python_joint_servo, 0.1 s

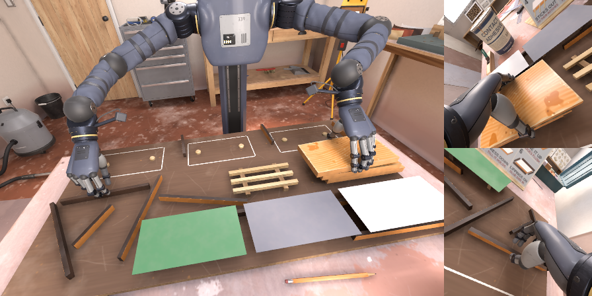R joints 56 53 -55 66 68 -50 2, 664 -432 54, 0 0 -100, 100 10 0, 23, tips 15 28 125, 24 66 126, 6 65 126, -10 40 66, -22 39 60. L joints 76 50 -88 94 48 -61 61, 629 257 79, 0 0 -100, -100 -10 0, 96, tips 16 19 120, 21 -114 120, 4 -112 123, -13 -112 119, -27 -102 103. Torso joints 634. Base. Camera 1061 -85 482, -78 -1 -63, 4 100 -6
right.servo_j([0.972, 0.926, -0.961, 1.155, 1.188, -0.880, 0.041])
right.gripper.move(0.023)
right.move_thumb(0.015, 0.028, 0.125)
right.move_index(0.024, 0.066, 0.126)
right.move_middle(0.006, 0.065, 0.126)
right.move_ring(-0.010, 0.040, 0.066)
right.move_little(-0.022, 0.039, 0.060)
left.servo_j([1.320, 0.867, -1.534, 1.641, 0.837, -1.057, 1.070])
left.gripper.move(0.096)
left.move_thumb(0.016, 0.019, 0.120)
left.move_index(0.021, -0.114, 0.120)
left.move_middle(0.004, -0.112, 0.123)
left.move_ring(-0.013, -0.112, 0.119)
left.move_little(-0.027, -0.102, 0.103)
torso.move(0.634)
base.move(0.000, 0.000, 0.000)

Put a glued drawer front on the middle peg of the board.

right.servo_j([0.972, 0.927, -0.961, 1.154, 1.189, -0.880, 0.040])
right.move_middle(0.006, 0.066, 0.126)
right.move_ring(-0.010, 0.040, 0.065)
left.servo_j([1.342, 0.861, -1.519, 1.676, 0.844, -1.108, 1.083])
left.move_thumb(0.014, -0.006, 0.125)
left.move_index(0.020, -0.091, 0.127)
left.move_middle(0.004, -0.098, 0.126)
left.move_ring(-0.012, -0.105, 0.121)
left.move_little(-0.027, -0.102, 0.104)
